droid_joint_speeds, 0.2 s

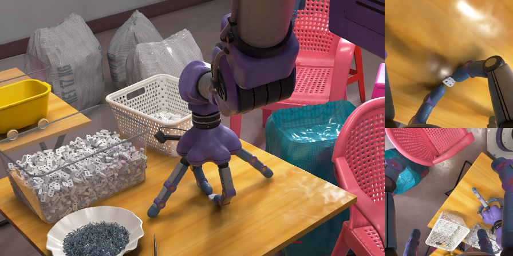R joints 38 -8 79 103 159 15, 663 -190 350, 0 0 -100, -12 99 0, 195, tips 0 -110 179, 109 0 179, 0 109 179, -109 0 179. L joints 30 -10 38 147 87 -10, 594 130 1, -6 -1 -100, 99 12 -6, 26, tips 0 22 162, 145 0 159, 0 -23 163, -145 0 159. Camera -462 531 759, 84 -29 -46, -35 -94 -5

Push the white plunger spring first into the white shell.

[0.00, 0.00, 0.00, 0.00, 0.00, 0.00, 0.00, 0.000, 0.000, 0.000, 0.000, 0.000, 0.000, 0.000, 0.000, 0.000, 0.000, 0.000, 0.000, 0.00, 0.00, 0.00, 0.00, 0.00, 0.00, 0.89, 0.000, -0.020, 0.000, 0.000, 0.000, 0.000, 0.000, 0.026, 0.000, 0.000, 0.000, 0.000]
